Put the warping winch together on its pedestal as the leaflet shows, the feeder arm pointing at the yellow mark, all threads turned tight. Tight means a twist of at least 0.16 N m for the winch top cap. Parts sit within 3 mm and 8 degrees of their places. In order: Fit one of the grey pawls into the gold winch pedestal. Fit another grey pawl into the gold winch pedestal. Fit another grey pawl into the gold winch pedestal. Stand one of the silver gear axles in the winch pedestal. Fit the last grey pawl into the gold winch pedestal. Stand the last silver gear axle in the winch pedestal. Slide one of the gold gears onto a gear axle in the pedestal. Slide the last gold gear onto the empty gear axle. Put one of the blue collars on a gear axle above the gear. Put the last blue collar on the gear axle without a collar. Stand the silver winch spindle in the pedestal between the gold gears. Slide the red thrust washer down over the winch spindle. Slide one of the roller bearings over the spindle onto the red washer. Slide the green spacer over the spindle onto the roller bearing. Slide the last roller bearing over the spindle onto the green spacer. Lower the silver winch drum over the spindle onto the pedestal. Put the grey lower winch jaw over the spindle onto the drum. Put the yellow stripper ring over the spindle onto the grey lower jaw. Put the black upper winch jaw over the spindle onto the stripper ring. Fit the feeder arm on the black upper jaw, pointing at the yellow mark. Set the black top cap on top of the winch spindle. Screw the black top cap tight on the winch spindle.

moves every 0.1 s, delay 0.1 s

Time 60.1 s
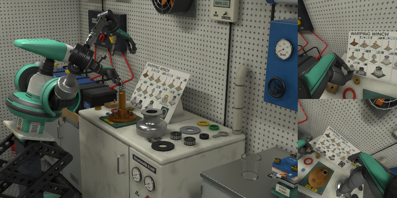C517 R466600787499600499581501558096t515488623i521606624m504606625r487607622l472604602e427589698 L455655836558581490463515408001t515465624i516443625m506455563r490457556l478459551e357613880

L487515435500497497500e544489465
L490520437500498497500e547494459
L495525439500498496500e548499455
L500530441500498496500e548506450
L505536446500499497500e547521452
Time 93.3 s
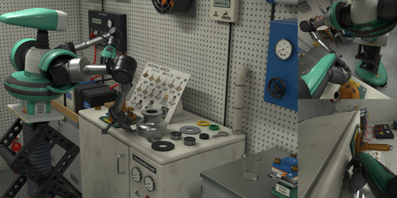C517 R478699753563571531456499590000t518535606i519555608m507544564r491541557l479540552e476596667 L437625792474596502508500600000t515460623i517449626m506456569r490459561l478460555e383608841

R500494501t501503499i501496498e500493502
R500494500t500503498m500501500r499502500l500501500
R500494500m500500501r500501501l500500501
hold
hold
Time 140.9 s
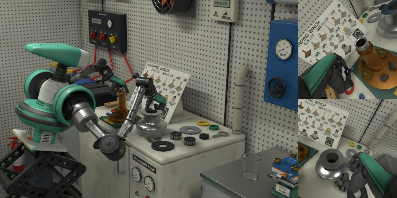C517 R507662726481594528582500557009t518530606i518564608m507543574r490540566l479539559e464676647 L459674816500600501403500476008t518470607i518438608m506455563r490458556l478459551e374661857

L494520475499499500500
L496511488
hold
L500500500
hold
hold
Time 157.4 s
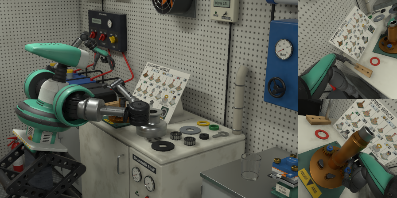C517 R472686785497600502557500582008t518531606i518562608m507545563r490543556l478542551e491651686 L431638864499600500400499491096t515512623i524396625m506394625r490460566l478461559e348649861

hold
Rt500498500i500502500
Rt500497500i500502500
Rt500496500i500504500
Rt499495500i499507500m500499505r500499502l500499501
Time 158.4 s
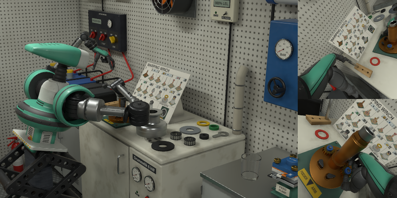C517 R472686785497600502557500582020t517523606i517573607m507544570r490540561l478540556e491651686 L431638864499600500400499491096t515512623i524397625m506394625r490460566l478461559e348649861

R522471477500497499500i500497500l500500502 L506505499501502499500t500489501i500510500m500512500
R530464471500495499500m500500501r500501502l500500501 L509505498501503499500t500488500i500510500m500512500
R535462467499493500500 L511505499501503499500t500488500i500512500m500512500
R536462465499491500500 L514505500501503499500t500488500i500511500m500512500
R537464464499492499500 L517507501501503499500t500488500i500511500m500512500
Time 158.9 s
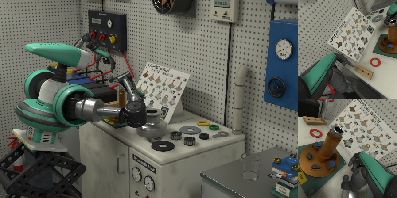C517 R483673774498600501552500585017t517524606i517570607m506543574r490540565l478539559e487647671 L435641863500600501400501495067t515495624i524414626m506412625r490460566l478461559e350650861

R536466463499493498500 L519508501501503499500t500489500i500511500m500512500
R532471466499495499500 L520509502501503499500t500490500i500506500m500505500
R527477471499497499500 L521509503500503499500t500498500i500505500m500505500
R518486481 L521510504499504500500t500497500m500504500
R508493491 L521510504499504501500t500499500m500502500
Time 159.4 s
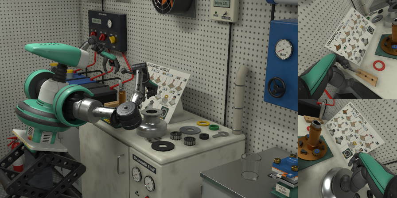C517 R500658757500600500543500590017t517524606i517570607m506543574r490540566l478539559e481644658 L444645864502600502400502500038t515480624i524428626m506426626r490460566l478461559e356652861

L520509505500504501500t500493499i500504499m500503499r500500499l501500499
L518509505500504501500t500499500i500500499m500501500r500500501l501500500
L515509506499504501500t500499500i500499500r500500501l500500501
R500500500500499500500 L512508507
L508507507500502500500
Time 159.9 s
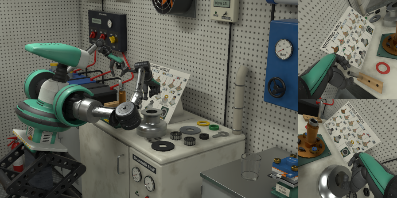C517 R502656754500600500542500591017t517524606i517570607m506543574r490540566l478539559e480644657 L454650867500600500400500507031t515477624i524431625m506430625r490460566l479461559e365653860

L505506507
R499500500 L502505504
L501502502
hold
hold
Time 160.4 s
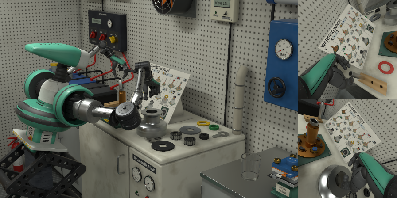C517 R502656754500600500542500591017t517524606i517570607m506543574r490540566l478539559e480644657 L456653869500600500400500509032t515477624i524430625m506430625r490460566l478461560e367653860

hold
hold
L500506501
L500513502
L500517502
L499515501
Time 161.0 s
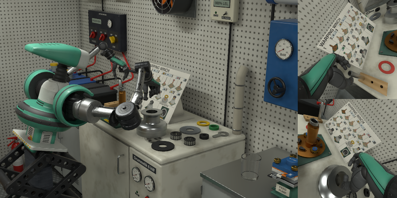C517 R502656754500600500542500591017t517524606i517570607m506543574r490540566l478539559e480644657 L457656870500600500400500509032t515477624i524430625m506430625r490460566l478461560e366654860

L499509501
L500504500
L500500500
Lt500498500i500503500m500503500
Lt500495500i500505500m500505500
Li500505500m500505500
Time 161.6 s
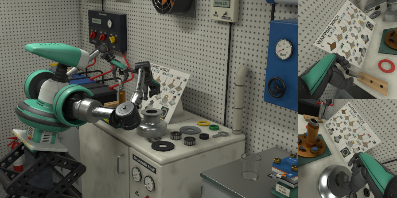C517 R502656754500600500542500591017t517524606i517570607m506543574r490540566l478539559e480644657 L457659870500600500400500509031t515476624i524430625m506431625r490460566l478461560e365656860

Lt500496500i500505500m500505500
Lt500496500i500505500m500505500
Lt500496500i500506500m500505500
Lt500496500i500506500m500506500
Lt500501500i500504500m500506500
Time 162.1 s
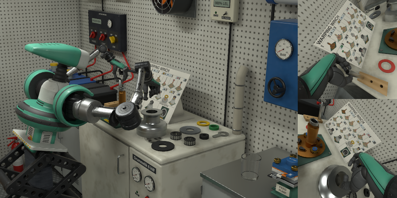C517 R502656754500600500542500591017t517524606i517570607m506543574r490540566l478539559e480644657 L457659870500600500400500509016t515469624i524439626m506439626r490460566l478461560e365656860

Lt500495499i499503499m500502499
Lt501484495i498506497m500505496r500500497l501500498
Lt503474491i498510496m500508495
Lt503474490i498512495m500511494r500500497l501500497
Li498513495m499512494r500500497
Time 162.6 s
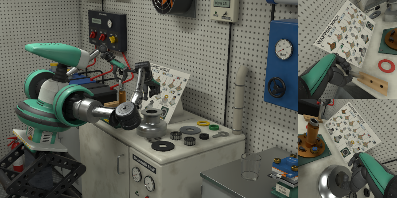C517 R502656754500600500542500591017t517524606i517570607m506543574r490540566l478539559e480644657 L457659870500600500400500509012t515468624i524441625m506441625r490460564l479461558e365656860

Lr500500497l501500497
Lr500500497
Lm500511495r500500497l500500498
Lr500500497l500500498
hold
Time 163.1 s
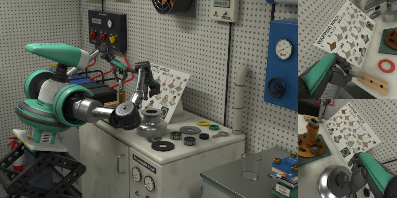C517 R502656754500600500542500591017t517524606i517570607m506543574r490540566l478539559e480644657 L457659870500600500400500509011t515467624i524441625m506442625r490460560l479461554e365656860

Lr500499498l500499498
hold
hold
L499499499r499499499l500499499
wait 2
Lr500498499l500499499
hold
L500494500
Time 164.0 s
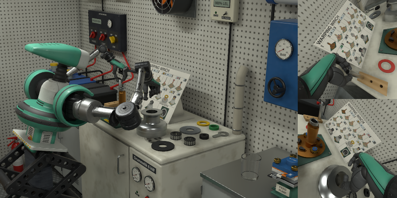C517 R502656754500600500542500591017t517524606i517570607m506543574r490540566l478539559e480644657 L456659870500600500400500509011t515467624i524441625m506442625r490458556l478458551e364656860

L500487500
L501477497
L502470492
L503465482501501500500e513482499
L505464471
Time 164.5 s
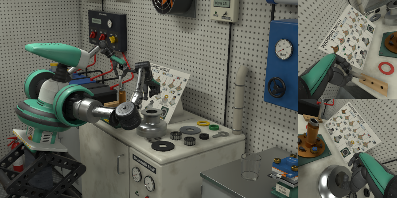C517 R502656755500600500542500591017t517524606i517570607m506543574r490540566l478539559e480644658 L457651868500600500400500509011t515467624i524441625m506442625r490457556l478458550e368653860

L506463462502502500500
L506465455502502500500
L505465452503503500500
L504466451502503500500
L504466450501503500500
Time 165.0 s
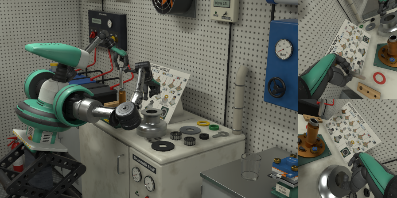C517 R502656755500600500542500591017t517524606i517570607m506543574r490540566l478539559e480644658 L460634848500600504401499513011t515467624i524441625m506442625r490457556l478458550e376645858

L504468450501503500500e519477490
L504468449500503500500e515470489
L503468450500503500500e515469487
L503469450499504500500e513470486
L503471450498504500500e514470484
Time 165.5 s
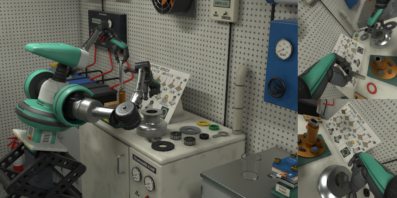C517 R502656755500600500542500591017t517524606i517570607m506543574r490540566l478539559e480644657 L462618824500600505402499518011t515467624i524441625m506442625r490457556l478458550e386632852

Re499497499 L503473453497504500500e514474482
L502476456497504500500
L502482462498503500500
L503489468498503500500
L503495476
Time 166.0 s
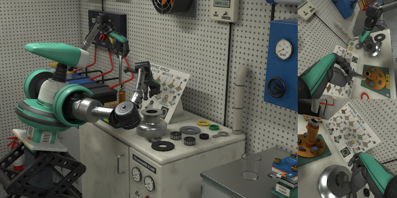C517 R502656754500600500542500591017t517524606i517570607m506543574r490540566l478539559e480643657 L463607802500600502403499524011t515467624i524441625m506442625r490457556l478458550e394620844

L503501484499502500500
L501503492
L500502497
hold
hold
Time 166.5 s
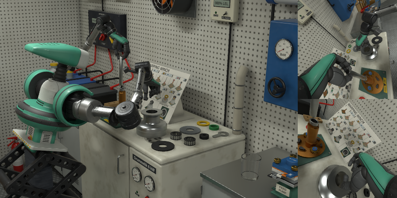C517 R502656755500600500542500591017t517524606i517570607m506543574r490540566l478539559e480643657 L464608796500600501404500526011t515467624i524441625m506442625r490457556l478458550e397619841

L500499500
L500500500
L501502500
L501503500
L501503500
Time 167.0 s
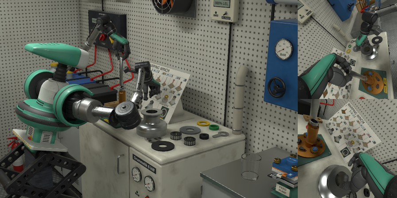C517 R502656754500600500542500591017t517524606i517570607m506543574r490540566l478539559e480643657 L465609796500600500404500526011t515467624i524441625m506442625r490457556l478458550e397620841

L501503500500500501500
L501503500i497514495
L500503500
L500503500
L499504500
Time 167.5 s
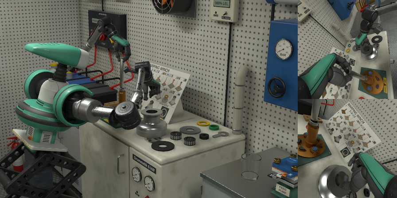C517 R502656754500600500542500591017t517524606i517570607m506543574r490540566l478539559e480643657 L465612796499600500404499526011t515467624i525441626m506442625r490457556l478458550e397621842

L499504499
hold
hold
hold
L497506500500500498500
L496515499501500497500
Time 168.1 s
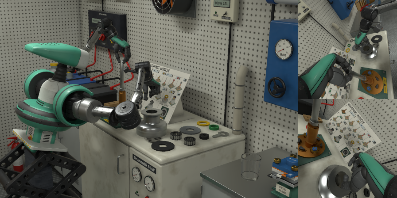C517 R502656754500600500542500591017t517524606i517570607m506543574r490540566l478539559e480643657 L465613796499600500404499526011t515467624i525441626m506442625r490457556l478458550e397623843

L496525500
L498529500e491518512
L499533500e491520512
L499533499e491520511
L499533499
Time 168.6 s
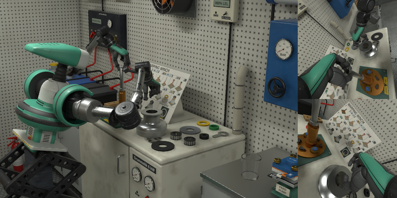C517 R502656754500600500542500591017t517524606i517570607m506543574r490540566l478539559e480643657 L464626796502600501404501526011t515467624i525441626m506442625r490457556l478458550e393631848

L499533499
L499533499
L499530499
L499524499
L498516499t505476491i496515494
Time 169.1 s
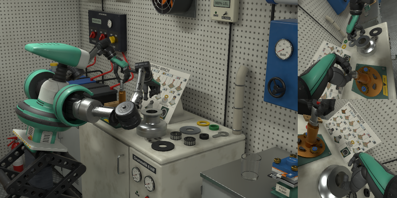C517 R502656755500600500542500591017t517524606i517570607m506543574r490540566l478539559e480644657 L465643796502600501404501526011t515467624i525441626m506441625r490457556l478458550e390640852

L498507498
hold
hold
L498498499
hold
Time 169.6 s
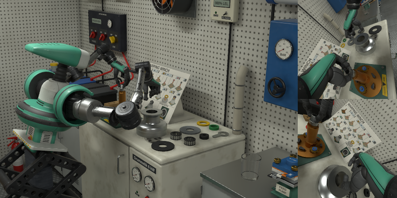C517 R502656755500600500542500591017t517524606i517570607m506543574r490540566l478539559e480643657 L465648796501600501403501526011t515467624i523441626m506441625r490457556l478458550e389643853

L499498499
hold
hold
hold
L499498499
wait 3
L499499499t502483494i498511496m500507497
Lt501495499i500503499m500502499
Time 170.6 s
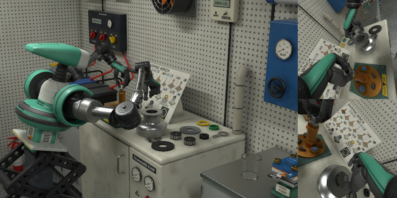C517 R502656755500600500542500591017t517524606i517570607m506543574r490540566l478539559e480643657 L465648796501600501404501526011t516467624i523441626m506442625r490457556l478458550e389644853

Lt500501500i500499500m500499500
Lt500501500i500499500m500499500
Lt500501500i499498500m500498500
Lt500502500i499498500m500498500
Lt500507500i500492500m500492500r500502504l500502504
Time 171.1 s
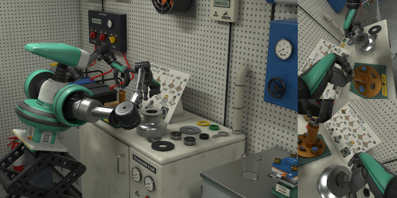C517 R502656754500600500542500591017t517524606i517570607m506543574r490540566l478539559e480643657 L464648796501600501404501526015t515469624i523438626m506439625r490457556l478458550e389644853

L500499501m500492500r500501504l500501503
Lr500502507l501502505
Lr500501504l501501502
L500499500r500500503l500500502
L501496502499500500500r500500502l500500502
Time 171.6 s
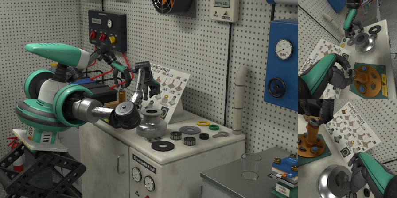C517 R502656754500600500542500591017t517524606i517570607m506543574r490540566l478539559e480643657 L464648796501600501404501526030t515475624i524431626m506431625r490459563l479460556e389644853

L502494504498500500500r500500502
Lr500500502l500500502
L500498502r500500502l500500502
hold
hold
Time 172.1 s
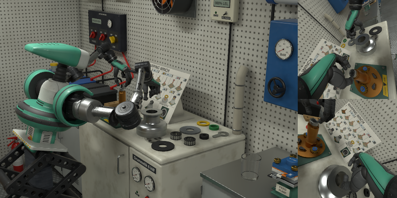C517 R502656754500600500542500591017t517524606i517570607m506543574r490540566l478539559e480643657 L465646797501600499404501526030t515476624i524431626m506431625r490459566l478460559e389643853

Ll501501501
Lt500501500i500498500m500501499
Lt500510502i499488502m499511492
Lt499523502i496475501m499519477
Lt500530499i496470498m500522460
Lt500526497i494477496m501513462
Li495489497m501504477
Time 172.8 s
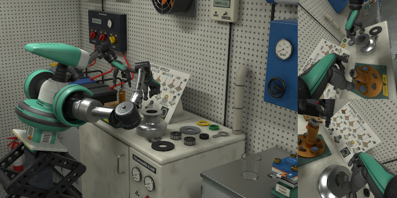C517 R502656754500600500542500591017t517524606i517570607m506543574r490540566l478539559e480643657 L465646797501600499404501526059t515502625i520401626m505455591r490459566l479461560e388643853

Lm501501491
Lm500500496
Lt500497501m500500498
L498506504497500501500t500490501i499505501
L495516511492500501500t500485501i499511501
L490528522488499502500t500488499i500512501
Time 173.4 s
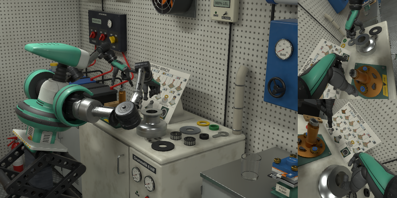C517 R502656754500600500542500591017t517524606i517570607m506543574r490540566l478539559e480643657 L465647797501600498404501526067t515508624i515396624m506456574r490459566l479461560e388644853

L487537532485499502500t500491494i500513494
L485543538484499503500t500494500i500506501r500500499l500500499
L486546541484500504500t501488501i501512502m500500497r500500497l500499498
L487546541484500505500t500500498i500501496m501500500r500501500l500499500
L488547541483500505500t500498500i500503499m500500501r500500501e462520500
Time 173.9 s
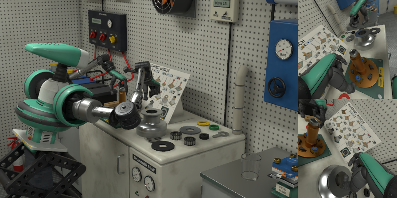C517 R502656755500600500542500591017t517524606i517570607m506543574r490540566l478539559e480644657 L459665812497597474403503525041t515491623i515414626m506456574r490459565l479461559e369660859

L488546541483501506500t500492500i501509498m500500498r500500499l500500499
L489546541483501507500t500503498i500497497m499500500r500500501l500501500
L492540537485501506500t500500497i500499499r500500501
L495533532489501504500t500493497i500505500m500500499r500500498l500500499
L498520521494501502500t497504498i499496498m500500501r499500500l500500501
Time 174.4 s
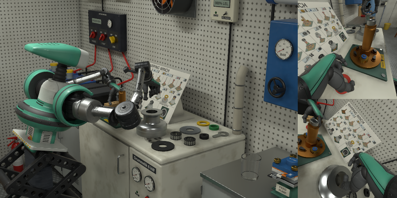C517 R502656754500600500542500591017t517524606i517570607m506543574r490540566l478539559e480643657 L453688831487584448403500525037t516489621i515417621m506457573r490460566l479461559e356670858

L499509509t499507498r500500501
Li500492498
Lt499503499
Lt499501500
L500500500t500501500
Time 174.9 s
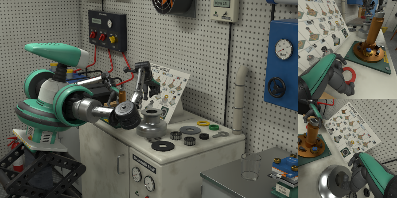C517 R502656754500600500542500591017t517524606i517570607m506543574r490540566l478539559e480643657 L452693836485581443403500526042t514492618i515414619m506457574r490460566l478461560e356672857

L500502501t499500500
L500503503t502500500
L499504503
L499505502
L499505501
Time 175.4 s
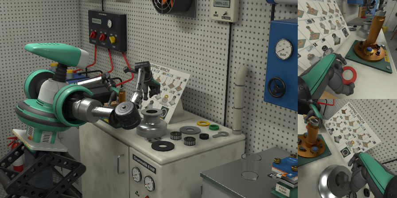C517 R502656754500600500542500591017t517524606i517570607m506543574r490540566l478539559e480643657 L452694837485581444403500526043t515493619i515414619m506457574r490460566l478461560e356672857

L500505501
L500505500
L500506500
L500506500
L500505500
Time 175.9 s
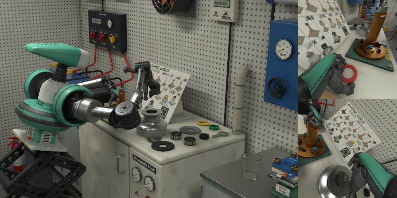C517 R502656754500600500542500591017t517524606i517570607m506543574r490540566l478539559e480643657 L452697837485581444403500526043t515493619i515414619m506457574r490460566l478461560e356673856

L500500500
Lt499500500i499500500
hold
L499500500
hold
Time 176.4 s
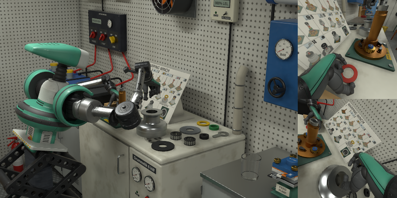C517 R502656754500600500542500591017t517524606i517570607m506543574r490540566l478539559e480643657 L452697837485581444403500526043t515493618i515414619m506457574r490460566l478461560e356673856

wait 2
L499502499499500501500
L499503498t500498497
L499504497t500495493
Lt500495492
L499504498t500495493
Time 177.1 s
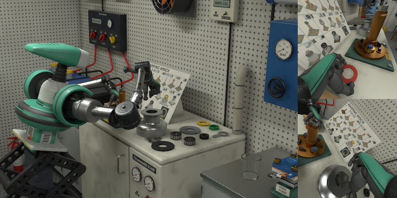C517 R502656754500600500542500591017t517524606i517570607m506543574r490540566l478539559e480643657 L452697837485581443403500526040t515490615i515414619m506457574r490460566l478461560e356673856

Lt501496496
Lt500498502i500505500m500500499r500500499l501500499
L500503499t500497503i500508500m500500497r500500497l501500497
L500502498t499497502
Li500508499m501500497r500500497l501500497
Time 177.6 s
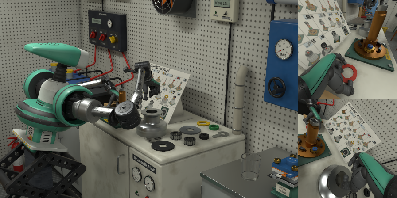C517 R502656754500600500542500591017t517524606i517570607m506543574r490540566l478539559e480643657 L452698837485581443403500526037t515487612i516413619m506456573r490460565l479461559e356673856

L499502499t500496499m501500497r500500497l501500497
Lm500500497r500500497
Lm500500497r500500497l500499498
Lm500500497
hold
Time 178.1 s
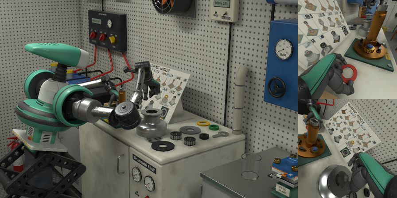C517 R502656754500600500542500591017t517524606i517570607m506543574r490540566l478539559e480643657 L452698837485581443403500526036t516486612i516414618m506456567r491460560l479460554e356673856

Lm500499498r499499498l500499499
L500501500
L500500500
L500499500
L500498500m500500499r500498499l500499499
L500496500
L500492499
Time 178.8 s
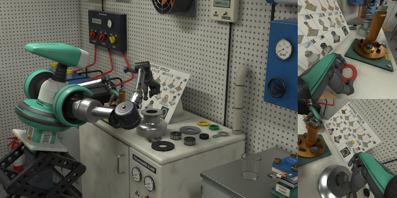C517 R502656754500600500542500591017t517524606i517570607m506543574r490540566l478539559e480643657 L452697837484581443403500526035t516486612i516416618m507455565r490458557l478459552e356673856

L500485498
L501473496
L503459492
L506447487
L508442482499500501500
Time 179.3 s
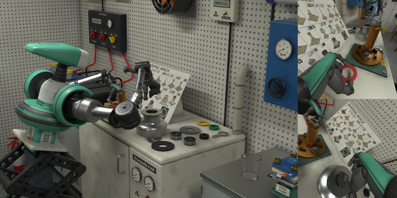C517 R502656755500600500542500591017t517524606i517570607m506543574r490540566l478539559e480643657 L453685835484581443403499526035t516486612i515416618m507455564r490457557l478458552e358671857

L510442477e523481503
L511443473499500501500e525479502
L512445469e528479500
L513448465e530480498
L513454462
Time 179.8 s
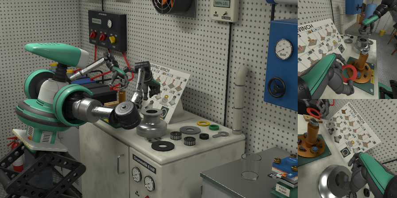C517 R502656754500600500542500591017t517524606i517570607m506543574r490540566l478539559e480643657 L458656822483580442403498526035t516486612i515416618m507455564r490457557l478458552e369661858

L513463458
L511475457500500499500
L508488459
L505500465501500499500
L503509473
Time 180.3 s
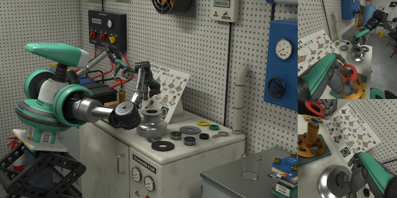C517 R502656754500600500542500591017t517524606i517570607m506543574r490540566l478539559e480643657 L463643802484580443403499526035t516486612i515416618m507455564r490457557l478458552e382654855

L502511482500500499500
L501507492
hold
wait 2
L499501501
L499503501499500499500
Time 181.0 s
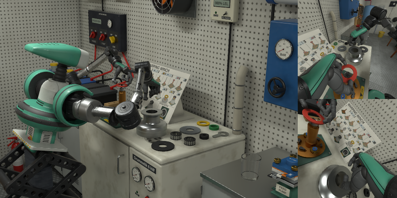C517 R502656754500600500542500591017t517524606i517570607m506543574r490540566l478539559e480643657 L464646795484581443403500526035t516486612i515416618m507455564r490457557l478458552e384656855

L499504502499500498500
L498505502499500498500
L499505502
L499505500500500499500
L500505500
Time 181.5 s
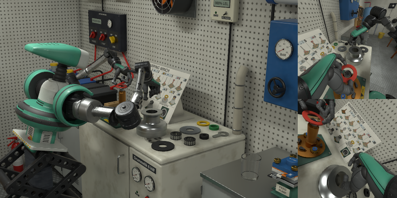C517 R502656754500600500542500591017t517524606i517570607m506543574r490540566l478539559e480643657 L464648796486580442403502526035t516486612i515416618m507455564r490457557l478458552e382658855

L500506500
L500506500
L499506500t499497499
L499505500
L500505500
